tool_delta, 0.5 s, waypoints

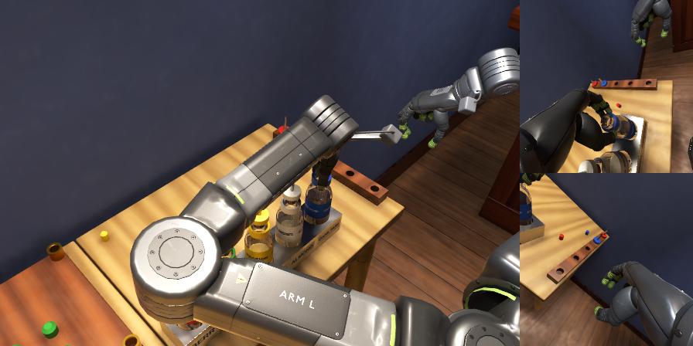R 356 652 806, 0 100 0, -79 0 61, 45, tips 15 17 124, 23 76 125, 6 77 126, -10 40 66, -21 39 59. L 118 612 641, 0 100 0, -5 0 -100, 30, tips 15 -23 124, 24 -69 125, 6 -68 125, -10 -43 56, -22 -42 51. Base. Camera 775, 0 69 73, 100 0 0

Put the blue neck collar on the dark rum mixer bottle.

R500500500500500500500t500500500i500500500m500500500r500500500l500500499 L500500512500500500485t500486497i499508499m500507498r500500500l500500500 B500500500
